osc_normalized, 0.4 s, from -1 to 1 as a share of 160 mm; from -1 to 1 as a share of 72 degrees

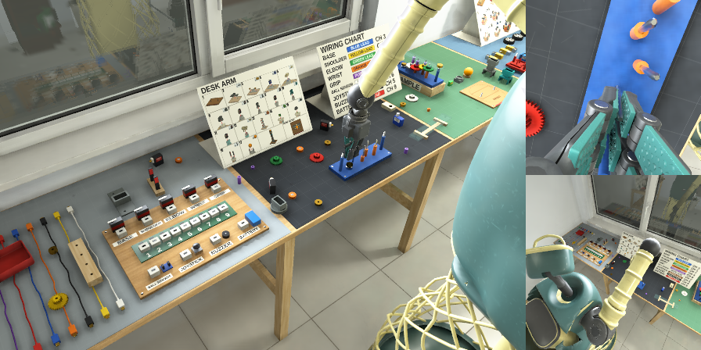R 657 29 65, 0 0 -100, -98 -19 0, 5. Base. Camera -286 824 1017, 68 -32 -66, -43 -90 0

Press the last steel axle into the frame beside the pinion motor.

[0.002, -0.002, -0.059, 0.000, 0.000, 0.000, 0.99, 0.000, 0.000, 0.000]
